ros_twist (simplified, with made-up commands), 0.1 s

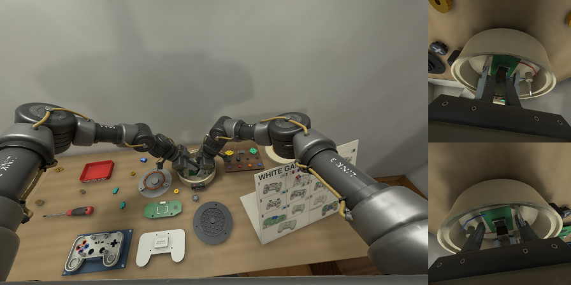R 570 57 25, -4 41 -91, -99 -11 0, 64. L 565 74 55, 6 -57 -82, 99 11 0, 19. Base. Camera 144 -22 701, 66 0 -75, -1 -100 -1

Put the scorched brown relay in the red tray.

right_twist: {linear: {x: 0.004, y: 0.006, z: 0.037}, angular: {x: 0.00, y: 0.00, z: 0.00}}
right_gripper: {position: 0.064}
left_twist: {linear: {x: -0.004, y: 0.030, z: 0.045}, angular: {x: 0.00, y: 0.00, z: 0.00}}
left_gripper: {position: 0.000}
cmd_vel: {linear: {x: 0.000, y: 0.000}, angular: {z: 0.00}}
